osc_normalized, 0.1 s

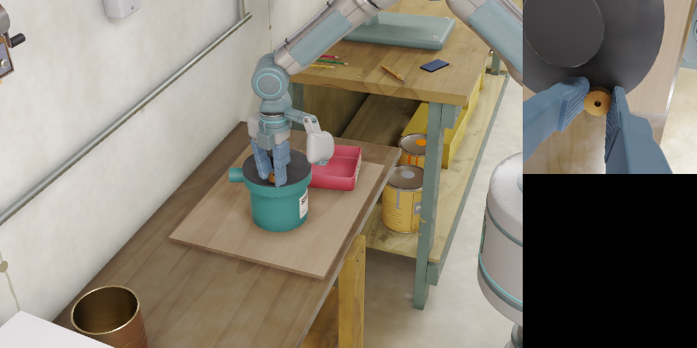R 583 212 171, -1 -1 -100, -99 13 1, 23. Base. Camera -58 1294 1017, 45 -70 -55, -86 -50 -6

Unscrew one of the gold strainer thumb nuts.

[0.005, -0.013, 0.000, -0.002, 0.006, 0.321, 1.00, 0.000, 0.000, 0.000]
